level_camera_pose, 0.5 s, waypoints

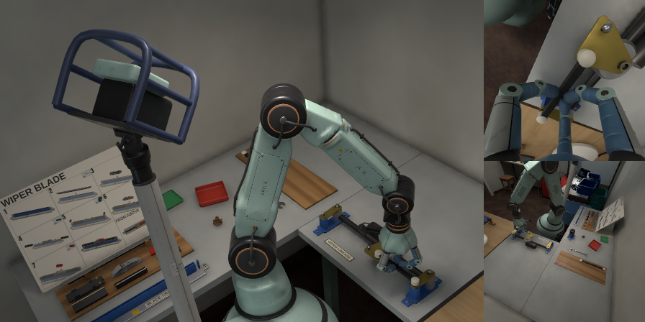R 257 1166 1042, 2 100 2, 81 -3 59, 7, tips 0 -18 131, 3 6 130, -9 6 130. Base. Camera 1227, -8 59 80, 99 13 0
R564792510502600502581497559007t500500500i500500500m500500500 B500500500

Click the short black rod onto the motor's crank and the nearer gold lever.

R565791510502600502581497559008t500521486i480484476m521487479
